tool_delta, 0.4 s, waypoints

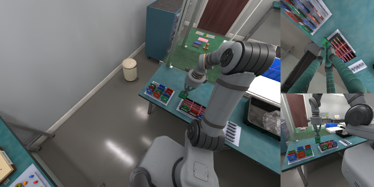R 327 648 414, 0 100 1, 56 -1 83, 5. Base. Camera 1584, 0 84 54, 100 0 0

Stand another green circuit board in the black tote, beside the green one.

R437488531500499500495 B500500500
